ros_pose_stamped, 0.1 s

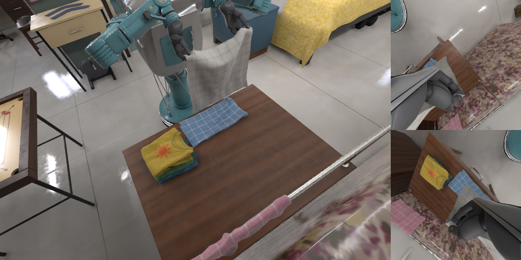R 569 -124 1069, 100 0 0, 0 0 -100, 0, tips 17 43 122, 22 56 125, 4 57 124. L 569 139 1069, 100 0 0, 0 0 100, 0, tips 15 -44 122, 22 -54 125, 4 -53 124. Base. Camera 1115 -372 1430, -55 21 -81, 51 85 -12
right_pose: {position: {x: 0.5691, y: -0.1240, z: 1.0694}, orientation: {x: -0.500, y: 0.499, z: -0.501, w: 0.500}}
right_gripper: {position: 0.0000}
right_thumb: {thumb_x: 0.0166, thumb_y: 0.0431, thumb_z: 0.1218}
right_index: {index_x: 0.0215, index_y: 0.0565, index_z: 0.1245}
right_middle: {middle_x: 0.0042, middle_y: 0.0565, middle_z: 0.1239}
left_pose: {position: {x: 0.5688, y: 0.1387, z: 1.0689}, orientation: {x: 0.499, y: 0.499, z: 0.501, w: 0.501}}
left_gripper: {position: 0.0000}
left_thumb: {thumb_x: 0.0150, thumb_y: -0.0443, thumb_z: 0.1223}
left_index: {index_x: 0.0217, index_y: -0.0539, index_z: 0.1250}
left_middle: {middle_x: 0.0044, middle_y: -0.0534, middle_z: 0.1238}
base: {forward: 0.0000, left: 0.0000, turn_left: 0.000}

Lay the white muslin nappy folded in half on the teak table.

right_pose: {position: {x: 0.5691, y: -0.1240, z: 1.0650}, orientation: {x: -0.499, y: 0.498, z: -0.502, w: 0.501}}
right_thumb: {thumb_x: 0.0168, thumb_y: 0.0525, thumb_z: 0.1180}
right_index: {index_x: 0.0206, index_y: 0.0466, index_z: 0.1205}
right_middle: {middle_x: 0.0043, middle_y: 0.0540, middle_z: 0.1226}
left_pose: {position: {x: 0.5678, y: 0.1386, z: 1.0645}, orientation: {x: 0.498, y: 0.498, z: 0.502, w: 0.502}}
left_thumb: {thumb_x: 0.0171, thumb_y: -0.0565, thumb_z: 0.1172}
left_index: {index_x: 0.0204, index_y: -0.0436, index_z: 0.1209}
left_middle: {middle_x: 0.0048, middle_y: -0.0501, middle_z: 0.1231}
base: {forward: 0.0002, left: 0.0000, turn_left: 0.000}
